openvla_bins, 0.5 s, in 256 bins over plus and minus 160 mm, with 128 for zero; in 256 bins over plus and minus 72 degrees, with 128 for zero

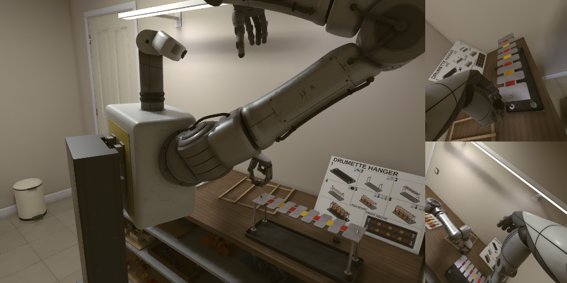R 95 -257 757, 11 86 51, 42 -50 76, 104, tips 8 -18 129, 25 120 131, 6 121 131, -11 121 127. L 192 172 1172, -12 95 30, -95 -20 23, 20, tips 16 -32 134, 25 -69 135, 6 -67 135, -11 -46 60. Base. Camera 691, 2 -96 -27

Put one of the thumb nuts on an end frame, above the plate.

128 128 128 128 128 128 255 128 128 128 128 128 128 128 128 128 128 128 128 137 148 107 127 123 118 11 128 128 128 128 128 128 128 128 128 128 128 128 128 128 128
